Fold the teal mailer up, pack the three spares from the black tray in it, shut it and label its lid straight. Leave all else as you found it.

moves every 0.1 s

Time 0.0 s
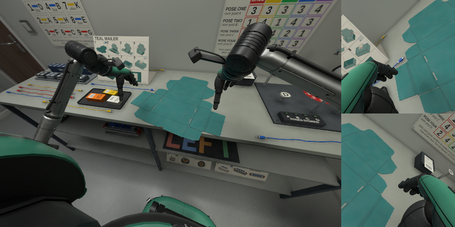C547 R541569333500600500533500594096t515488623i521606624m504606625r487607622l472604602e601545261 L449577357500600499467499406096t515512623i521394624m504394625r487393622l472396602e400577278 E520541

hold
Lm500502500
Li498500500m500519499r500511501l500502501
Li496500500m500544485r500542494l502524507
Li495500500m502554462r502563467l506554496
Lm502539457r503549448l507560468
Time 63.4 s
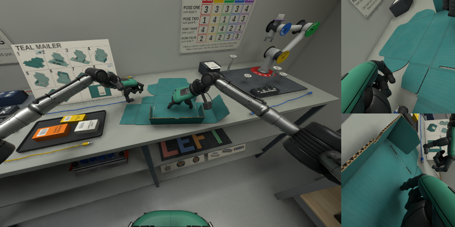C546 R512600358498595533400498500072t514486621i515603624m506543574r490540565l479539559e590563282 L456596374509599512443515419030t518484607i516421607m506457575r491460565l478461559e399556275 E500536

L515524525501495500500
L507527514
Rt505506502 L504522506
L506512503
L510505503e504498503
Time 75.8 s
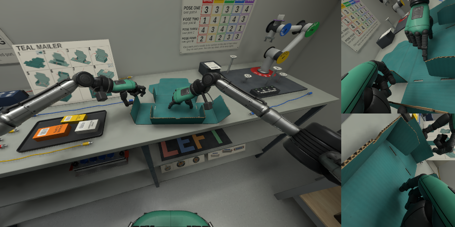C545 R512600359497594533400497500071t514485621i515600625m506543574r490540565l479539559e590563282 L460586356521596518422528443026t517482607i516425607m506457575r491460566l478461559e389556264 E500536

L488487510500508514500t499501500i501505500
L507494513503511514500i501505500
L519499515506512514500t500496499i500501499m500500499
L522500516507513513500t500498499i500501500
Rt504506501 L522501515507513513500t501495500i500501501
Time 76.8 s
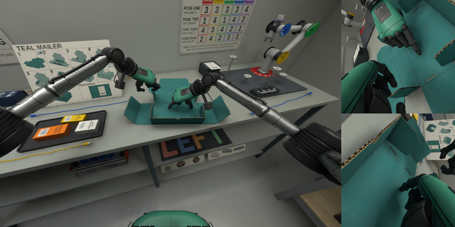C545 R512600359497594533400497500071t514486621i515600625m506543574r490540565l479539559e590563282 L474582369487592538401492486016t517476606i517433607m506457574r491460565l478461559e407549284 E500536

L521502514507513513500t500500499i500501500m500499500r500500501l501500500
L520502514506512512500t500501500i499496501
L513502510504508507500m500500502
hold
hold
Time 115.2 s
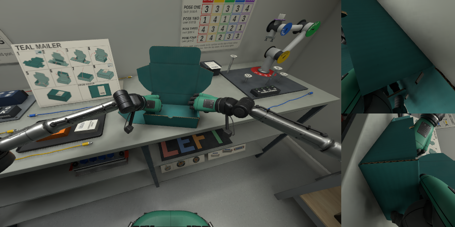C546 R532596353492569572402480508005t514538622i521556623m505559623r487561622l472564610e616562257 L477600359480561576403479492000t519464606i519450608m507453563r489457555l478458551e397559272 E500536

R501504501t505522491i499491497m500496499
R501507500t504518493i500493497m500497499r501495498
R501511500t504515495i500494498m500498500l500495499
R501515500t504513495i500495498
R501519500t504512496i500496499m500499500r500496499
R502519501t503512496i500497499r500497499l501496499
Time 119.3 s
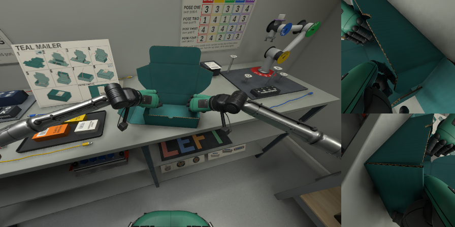C546 R532598353507572569400502509004t513538623i522557625m504557625r488557622l473557609e613562262 L475591356481560578403479491034t518486616i516417620m506456589r490462574l479463562e394555269 E500536

Lt500528511i504473508m498445544r497457554l498478546
Lt500522503i505484501m499448527r498439540l491441539
Lt498511499i503494499m500467507r499451515l492437515
Lt498504499m500484500r500473499l497463498
Lr500488498l500485494
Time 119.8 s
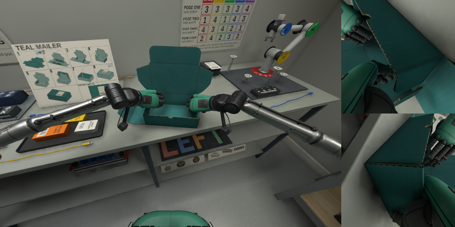C546 R532598353507572569400502509004t513538623i522557625m504557625r488557622l473557609e613562262 L475591356481560578403479492096t516511623i521394624m504396626r487397622l472400604e394555269 E500536

hold
Rt504526488r500495498l501500500
L500497500t500492502i500502501m500502500r500503500l500503501
L496478497t500487501i500508501m500508499r500508500l500507504
L491460495499501499500t500485501i500511501m500511500r500511500l500510505
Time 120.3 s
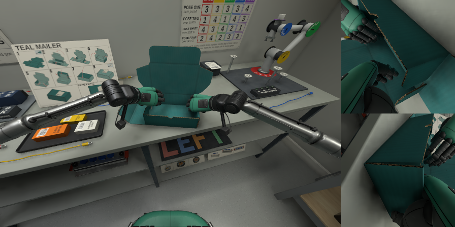C546 R532598353507572569400502509004t513538623i522557625m504557624r488557622l474557609e613562262 L474585355481560578402480492086t516502625i521401626m504400625r487400622l472403606e393554269 E500536

L485461494494503495500t499489500i500513500m500511500r500511500l500511504
L481474495489505490500t499489500i500511500m500512500r500511500l501510503
L480486497487506488500t500488500i500512500m500512500r500511500l500511501
L481493498486507487500t500488500i500512500m500512500r500511500l500512500
L481497499486507487500t500489500i500512500m500512500r500512500l500510499
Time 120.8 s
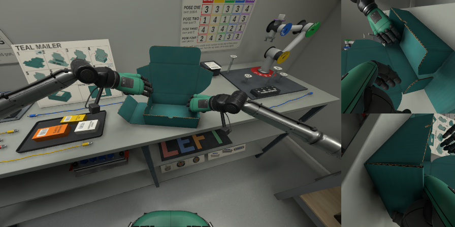C546 R532598353507572569400502509004t513538623i522557625m504557624r488557622l474557609e613562262 L466576352501576565400497504049t515483625i521421625m504419626r487418622l472422609e387547264 E500536

L481499499486507488500t500492500i500511500m500512500r500512500l500503500
L482501499487507488500t500498500i500502500m500501500r500507500l500501500
L482501499487507488500t501487497i500507499m500504499r500505500l500503500
L482502499486507488500t500498500i500502500m500504500
L483501499486507488500t501492498i500506499m500505499
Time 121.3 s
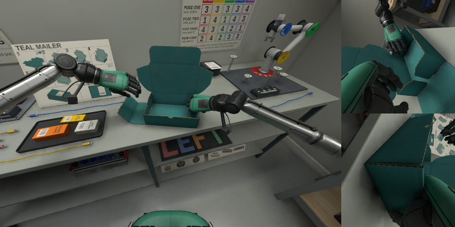C546 R532598353507572569400502509004t513538623i522557625m504557624r487557622l474557609e613562262 L457576351526586544403521515028t515473624i520430625m504429625r487429622l472427609e386549262 E500536

Rt503526488m501493497l499500500 L483502499486507488500t500505501i501499500m500501500
L482502499487507488500m500501500e506504508
L481504500487507488500m500500501e508504510
L479507500487506489500
L472514501489505491500
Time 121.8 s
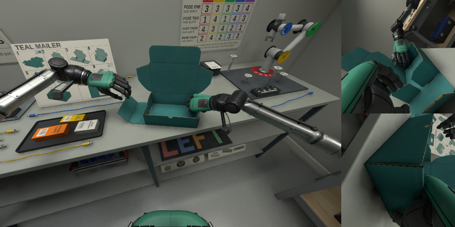C546 R532598353507572569400502509004t513538623i522557625m505557624r487557622l473558609e613561262 L448578349548585520413545518032t515477624i521429625m504429626r487429622l472427609e390552266 E500536

L467521502492504493500
L477516501
L491507501
L500501500499500501500
hold
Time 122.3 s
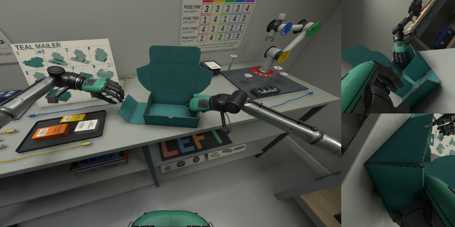C546 R532598353507572569400502509004t513538623i522557625m505557624r487557622l473558609e613561262 L440583349553584513416551518032t515477624i521429625m504430626r487429622l472427609e393554268 E500536

hold
hold
hold
L500499500
hold
L500499499
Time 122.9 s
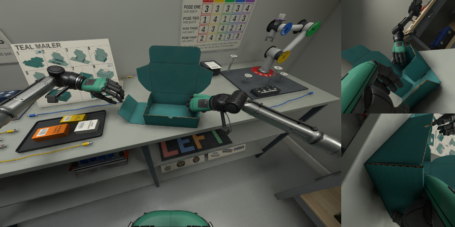C546 R532598353507572569400502509004t513538623i522557625m505557624r487557622l473558609e613561262 L440583349553584513416550518032t515477624i521429625m504430626r487429622l472427609e393554268 E500536

hold
L500500500
hold
L505506501500500501500t500495500i500504500m500506499r500506500l500505500
L514518501501499503500i500510500
L518525501501499503500t500495500i500507500m500506500r500506500l500505500
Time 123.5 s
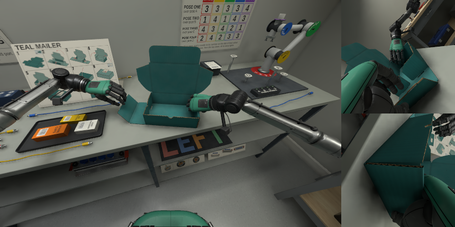C546 R532598353507572569400502509004t513538623i522557625m505557624r487557622l473558609e613561262 L444588349551585514414548518022t515473624i521436625m504435625r487434622l472432609e393555268 E500536

L515523502500500502500t500496500i500504500m500505500r500505500l500505500
L509515503t500496500i500502500
Lt500498500i499500500m500501500l500503500e502499502
L501501500t500495499i499503500m500501500
Lt499498500i500501500
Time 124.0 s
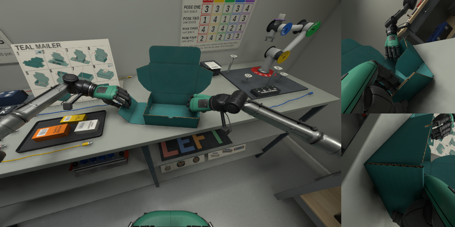C546 R532598353507572569400502509004t513538623i522557625m505557624r487557622l473558609e613561262 L447593349550586514414547518013t516467624i521439625m504439625r487438622l472437609e395557269 E500536

Lt499496500i500504500m500505500r500506500l500505500
Li500505500
Lt500496500m500505500r500506500l501505500
Lt500496500i500505500m500505500r500506499l501505500
Lt500496500i500505500m500505500l500505500
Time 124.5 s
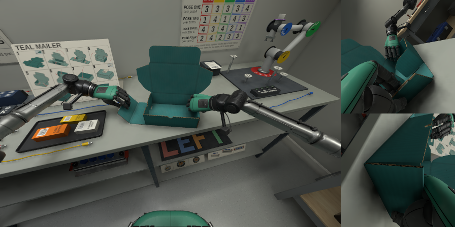C546 R532598353507572569400502509004t513538623i522557625m505557624r487557622l473558609e613561262 L447593349550586514414547518002t515462624i521445626m504446625r487447622l473444609e395557269 E500536

Lt500496500i500505500m500504500r500503500l500504500
Lt501494498i500503498m500501499r500503500l500504500
Lt502486495i500506497m500502498l500503500
Lt502479491i499510495m501504497
Li499511495r501503499
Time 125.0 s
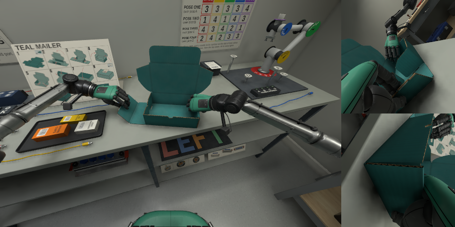C546 R532598353507572569400502509004t513538623i522557625m505557624r488557622l473558609e613561262 L447593349550586514414547518000t515460624i521446625m504448625r487450622l472449609e394557269 E500536

L503496500500499504500i499512495m500506498l500502500
L508489500501497511500r501504498
L512483499502496517500t502481492
L514482498502496519500
L515482498501496519500
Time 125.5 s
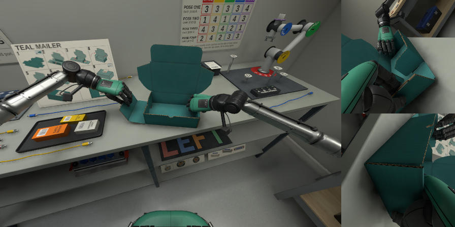C546 R532598353507572569400501509004t513538623i522557625m505557624r488557622l473558609e613561262 L451587349527595518404525514000t515461624i521448625m503448625r487450622l472451609e392552268 E500536

L516483499501496518500
L518484499501496518500
L520484498502496518500i499509497m501504498l501501499
L523485498502496519500e510481514
L525486498502496519500e514481517
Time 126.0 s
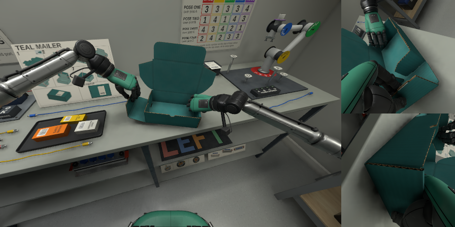C546 R532598354507571570400501509004t513538623i521557625m505557624r488556621l473558609e613562261 L459579348492597522401490507000t515463624i521450625m504449625r487449622l472448610e394543273 E500536

L528487498501495518500t502478491i499506497m500503498e519482520
L530490498501495518500l502504499e524484522
L532491499502495518500i500505498e529484523
L534494498502496518500t503477491e533484523
R500503499500500500500 L535497498502496517500i500504498
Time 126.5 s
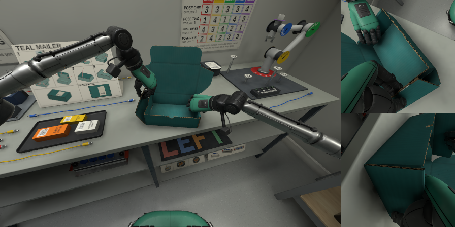C546 R532598354508571570400502509004t512538623i521556624m505557624r487557621l473558609e613562262 L473574347459589522409458500000t515463624i521450624m504449625r487448622l473448610e407534285 E500536

L536500498502496517500
L521501499501497509500t501488496i499502499m500501499r500503499l500502499
L494500501500500495500t500499500i500500501m500500501r500501500l500499500
L471500503499502484500t500501500i500499500m500499500r500499500
L463502503498503480500t500501500i501498500m500498500r500498500l500498500
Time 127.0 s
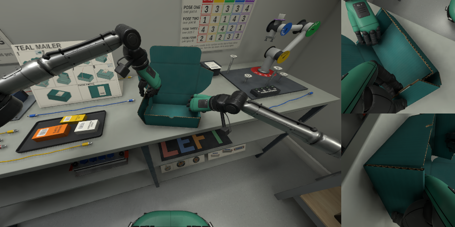C546 R532598354508571570400502510004t512538623i521556624m505557624r487557621l473558609e613562262 L473574347461589523409460499002t515466625i521450624m504448625r487447623l473447610e411534287 E500536

L464505503498504480500t500501500i500497500m500497500r500497500l500498500
L466507503498504481500t500502499i500497500m500497500r500497500l500497500
L472498500498503483500t500507499i500490500m500490500r501489500l500490500e474508478
L480480496499503486500t500511500i500485501m500489500r500484500l500486500
L484473499501503487500t500515500i500483501m500485500r500482499l500482499
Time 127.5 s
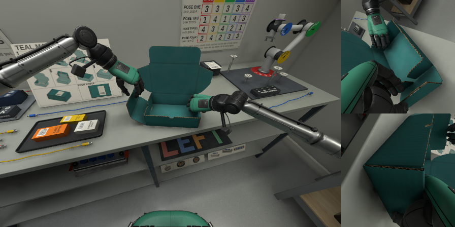C546 R532598353508571570400502509004t512538623i521556624m505557624r487557622l473558609e613562261 L460570347491597523401489506023t515475625i521436625m504436625r487433623l473434610e396539275 E500536

L481484506504504485500t500512500i500485500m500486500r500490499l500488500
L476497512506505483500t500506500i500490500m500489500r500493499l500490499
L473504516507505483500
L474509516506505483500
L477515516505505483500l499499500
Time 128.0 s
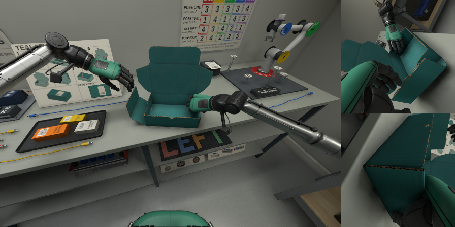C546 R532598353508571570400502509004t512538623i521556624m505557624r487557622l473558609e613562261 L449570354522592532403518515045t514483625i521423625m504423625r487423621l473421609e390544269 E500536

L481522513504505485500
L487528510502505487500
L491531508500504489500
L492533508499504489500e513514509
L494526506499503492500
